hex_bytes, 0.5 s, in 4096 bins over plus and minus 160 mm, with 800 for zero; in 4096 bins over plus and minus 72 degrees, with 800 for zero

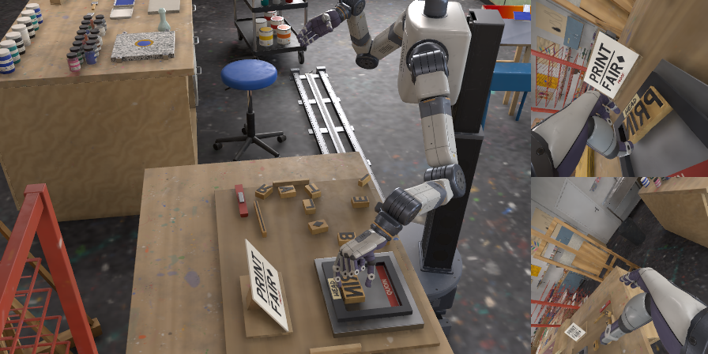R 160 732 1879, -26 14 -95, -89 35 29, 96, tips 15 -12 123, 21 106 124, 4 106 125, -13 107 122, -28 104 102. L 199 1014 962, -5 89 -44, 99 10 10, 39, tips 14 -9 124, 15 -83 125, 7 -44 68, -10 -40 58, -22 -40 53. Base. Camera 1092, -1 58 81, 100 2 0

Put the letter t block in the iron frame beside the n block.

800800800800800800000800800800800800800800800800800800800800800800C227A54B97B18177A399380080080080080080080080382B80180082580A80B83C800800800
